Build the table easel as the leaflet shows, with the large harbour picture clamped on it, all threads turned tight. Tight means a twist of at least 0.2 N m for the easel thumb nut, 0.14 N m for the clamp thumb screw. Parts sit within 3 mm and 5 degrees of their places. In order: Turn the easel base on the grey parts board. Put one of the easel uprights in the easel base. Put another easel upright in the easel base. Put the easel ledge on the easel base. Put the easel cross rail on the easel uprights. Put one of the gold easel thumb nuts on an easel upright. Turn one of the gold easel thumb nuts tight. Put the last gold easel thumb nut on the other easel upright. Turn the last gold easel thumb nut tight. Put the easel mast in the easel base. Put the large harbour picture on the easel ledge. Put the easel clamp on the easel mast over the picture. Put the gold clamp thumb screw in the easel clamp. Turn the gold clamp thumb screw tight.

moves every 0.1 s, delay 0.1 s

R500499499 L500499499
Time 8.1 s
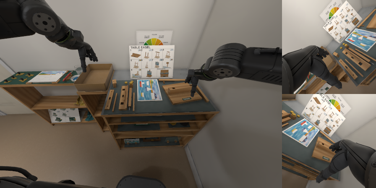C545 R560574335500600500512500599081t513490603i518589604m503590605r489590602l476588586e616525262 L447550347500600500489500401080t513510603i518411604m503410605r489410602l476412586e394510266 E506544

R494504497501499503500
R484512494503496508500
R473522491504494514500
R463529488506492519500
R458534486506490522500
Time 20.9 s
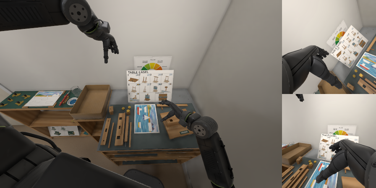C548 R530609320430568521503474597081t513490603i518589604m503590605r489590602l476588586e579626227 L469550356500600500471500404080t513510603i518411604m503410605r489410602l476412586e403509286 E517546

R511508503498499495500t500505501i500495501m500495500r500495500l500497502
R520517507496498490500t500510501i500490501m500489500r500489500l500492504
R531528512493496484500t500511501i500487501m500488500r500488500l500491504
R539535515491495480500t500511500i500489500m500488500r500489500l501491504
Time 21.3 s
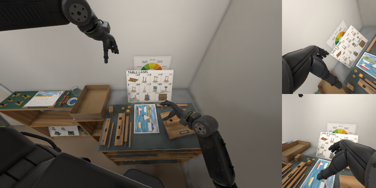C548 R534614321435574517500477597068t513499605i518579606m503580605r490580602l476581589e583625229 L469549355500600500471500404080t513510603i518411604m503410605r489410602l476412586e403509286 E517546

R543539516490495478500t500511501i500496501m500498500r500495500l500496502
R545540517490495477500t500501500i500500499m500499500r500499500l500496501
R545540517490494477500t500504500i500499500m500499500r500498500e531476522
R545540517490494476500t501520497i500489499m500493499e529475523
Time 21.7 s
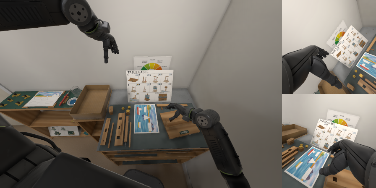C548 R548627326454589504490490599057t513505605i518574605m503576605r490575602l477575591e591619235 L469549355500600500471500404080t513510603i518411604m503410605r489410602l476412586e403509286 E517546

R545541517490495476500t500499500i500498500m500498500e525475524
R545541517490495476500t500495500m500499500l500500501e522474525
R545542517490495476500e516476526
R545541517490495476500i500502500
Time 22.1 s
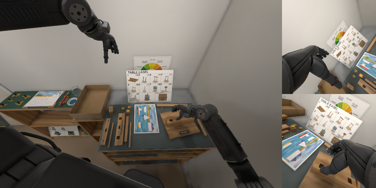C548 R562640331477597492483504598052t513507605i518572605m503573605r490573602l476575592e599611242 L469550355500600500471500404080t513510603i518411604m503410605r489410602l476412586e403509286 E517546

R543540516491495478500
R538538514492496480500
R527536510494497485500
R517533506496498490500
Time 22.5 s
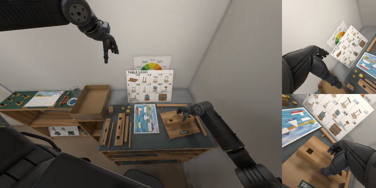C548 R575653336499598481480518596054t513506605i518572605m503573605r490573602l477574592e599607249 L469550355500600500471500404080t513510603i518411604m503410605r489410602l476412586e402509285 E517546

R508524502
hold
hold
hold
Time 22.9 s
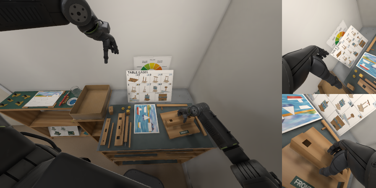C548 R578659336504598479480521596054t513506605i518572605m503573605r490573602l477574592e597608250 L469550355500600500471500404080t513510603i518411604m503410605r489410602l476412586e402509285 E517546

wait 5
R500498499
hold
hold
R500499499
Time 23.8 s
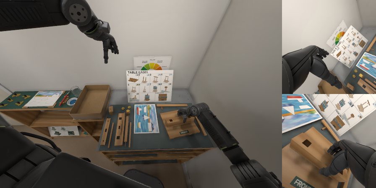C548 R578659337504598480480521596054t513506605i518572605m503573605r490573602l477574592e597608250 L469550355500600500471500404080t513510603i518411604m503410605r489410602l476412586e402509285 E517546

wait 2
R499506499500500499500
R498513499
R498519499
R499521499
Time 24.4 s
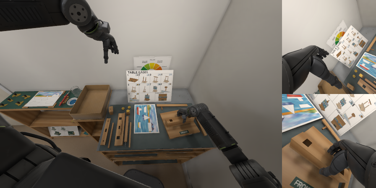C548 R577662337504598479481521596054t513506605i518572605m503573605r490573602l477574592e596609251 L469550355500600500471500404080t513510603i518411604m503410605r489410602l476412586e402509285 E517546

R500521499
R500519499
R500514498501499500500
hold
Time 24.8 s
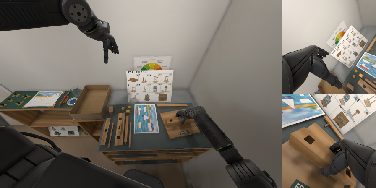C548 R577668337504598479480521596054t513506605i518572605m503573605r490573602l477574592e594610251 L469550355500600500471500404080t513510603i518411604m503410605r489410602l476412586e402509285 E517546

hold
Rt500502500i500497500m500497500r500497500l500498500
Rt500504500i500495500m500495500r500495500l500496500
Rt500504500m500495500r500495500
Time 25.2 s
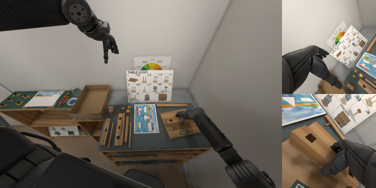C548 R577669337505598480480520596050t513508605i518570605m503570605r490571602l477572592e594610251 L469550355500600500471500404080t513510603i518411604m503410605r489410602l476412586e402509285 E517546

Rt500504500i500495500m500495500r500495500l500496500
Rt500504500i500495500m500495500r500495500l500496500
Rt500504500i500495500m500495500r500495500l500496500
Rt500504500i500495500m500495500r500495500l500496500
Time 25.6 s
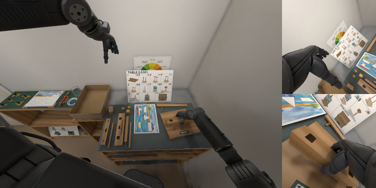C548 R577669337505598480480520596040t513512605i518565605m503565605r490565602l477567592e594610251 L469550355500600500471500404080t513510603i518411604m503410605r489410602l476412586e402509285 E517546

Rt500504500i500500499m500501500r500499500l500496500
Rt500501500i500501500m500501500l500496500
Rt501516497i500491499m500495499r500498499l500495500
Rt502531490i499481496m500490497r500495499l500499500
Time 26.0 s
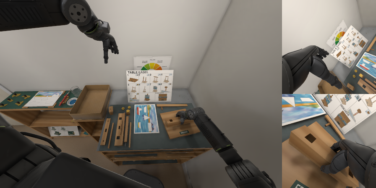C548 R577669337505598480480520596037t513515605i518564605m503565605r490564602l476563592e594610250 L469550355500600500471500404080t513510603i518411604m503410605r489410602l476412586e402509285 E517546

Rt504541482i499475493m500486496r500493499l501498500
R500498499l501497500
R501493499t505541481i500475492m501485496r501493499
R501486499l500498500
R500480499
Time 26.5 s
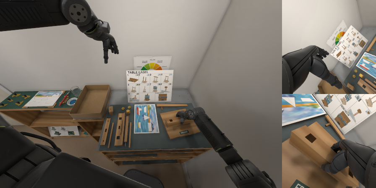C548 R577668336505598480479521596034t514517605i518563605m504563606r490563602l477563592e594610250 L469550355500600500471500404080t513510603i518411604m503410605r489410602l476412586e402509285 E517546

R499474500t503541481i499474492r500493498l500498500
R499473499
R499471499l500498500
R500478499
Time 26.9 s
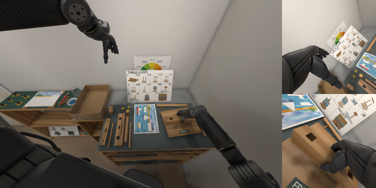C548 R577662336505598480480520596033t516517605i518563606m504563606r490562602l477562592e596609250 L469550355500600500471500404080t513510603i518411604m503410605r489410602l476412586e402509285 E517546

hold
hold
Rt500541481l501497499
R499495499
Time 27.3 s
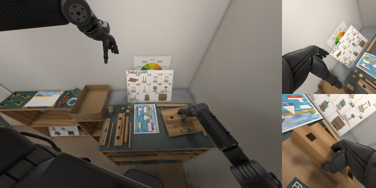C548 R577659336505598480480521596033t516517605i518563606m504563606r490562602l477561592e597608250 L469550355500600500471500404080t513510603i518411604m503410605r489410602l476412586e402509285 E517546

hold
R499495499500501500500
R499496499500506500500
R498496498500512500500
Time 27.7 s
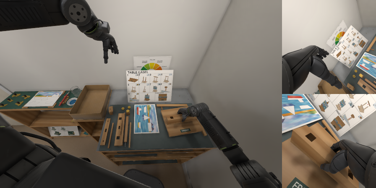C548 R577659336504598480481521596034t515517605i518563606m504563606r490562602l477561591e597608250 L469550355500600500471500404080t513510603i518411604m503410605r489410602l476412586e402509285 E517546

R497496497500518500500
R495496496501523500500
R495496496501525500500t499541481r501494499
R495496496501527500500
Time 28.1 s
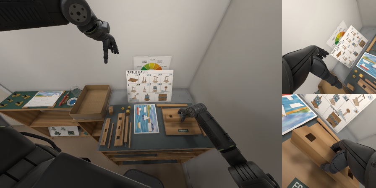C548 R576659336500598479502521598034t515517605i518563606m504563606r490562602l477561591e595610249 L469550355500600500471500404080t513510603i518411604m503410605r489410602l476412586e402509285 E517546

R495496496501527501500
R495496496501527501500
R495495497501527500500
R495496496500527500500
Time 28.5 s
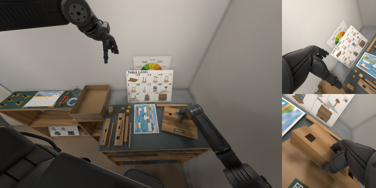C548 R574659335493598481530520593034t514517605i518563606m504563606r490562602l477561591e591614248 L469550355500600500471500404080t513510603i518411604m503410605r489410602l476412586e402509285 E517546

R495496497500526500500e496500507
R494495497500526501500e514483514
R494495497501526500500e530466522
R495495496501527500500e534454529
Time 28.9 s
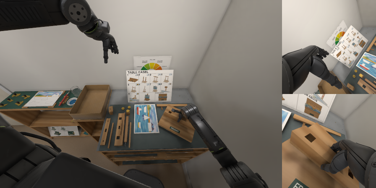C548 R572658335488598484555520581034t514517605i518563606m504563606r490562602l477561591e593611251 L469549355500600500471500404080t513510603i518411604m503410605r489410602l476412586e402509285 E517546

R497497494500527500500e530449532
R498497494500527501500e522449534
R499496494500527501500e514451534
R499495494500528501500e507454534
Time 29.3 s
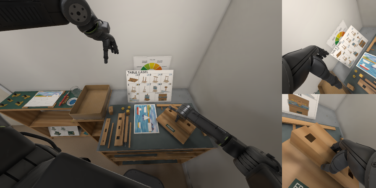C548 R570659333483598490578520560034t514517605i518563606m504563606r490562602l477562591e601596260 L469550355500600500471500404080t513510603i518411604m503410605r489410602l476412586e402509285 E517546

R498495495500528501500e500458533
R497495495500528500500e495462531
R497495496500527500500e491467529
R497495496500527500500e488470527
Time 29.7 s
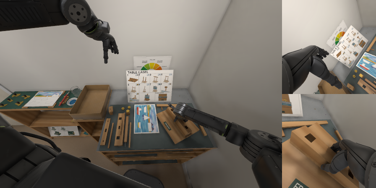C548 R568659332480598495592520535034t514517605i518563606m504563606r490562602l477562591e600584269 L469549355500600500471500404080t513510603i518411604m503410605r489410602l476412586e402509285 E517546

R497496496500525500500e487476523
R497499496500523500500e486482519
R498507496500517500500t499541481i498474491m500486495e485490516
R498514497500511500500e485495513
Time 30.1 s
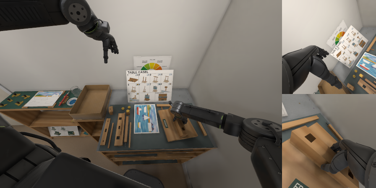C548 R568660332479598500597520514034t514517605i518563606m504563606r490562602l477561591e597579275 L469549355500600500471500404080t513510603i518411604m503410605r489410602l476412586e402509285 E517546

R500513497500506500500e488499510
R500507498e492499507
hold
hold
